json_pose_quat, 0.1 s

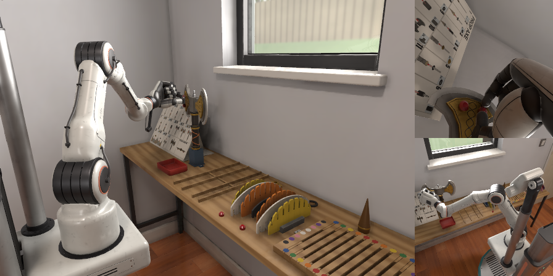R 658 523 323, 98 -21 -1, 20 94 26, 3, tips 24 48 155, 26 81 157, 9 64 89, -14 61 79, -31 60 72. Base. Camera -50 -785 555, 51 81 -29, 84 -55 -4
{"arm": {"position": [0.658, 0.523, 0.323], "rotation": [0.703, 0.167, 0.691, 0.021], "gripper": 0.003, "thumb": [0.024, 0.048, 0.155], "index": [0.026, 0.081, 0.157], "middle": [0.009, 0.064, 0.089], "ring": [-0.014, 0.061, 0.079], "little": [-0.031, 0.060, 0.072]}, "base": [0.000, 0.000, 0.000]}

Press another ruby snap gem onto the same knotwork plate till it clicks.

{"arm": {"position": [0.653, 0.523, 0.323], "rotation": [0.702, 0.142, 0.697, 0.045], "gripper": 0.000, "thumb": [0.026, 0.060, 0.150], "index": [0.029, 0.069, 0.150], "middle": [0.009, 0.063, 0.090], "ring": [-0.015, 0.061, 0.079], "little": [-0.031, 0.059, 0.073]}}
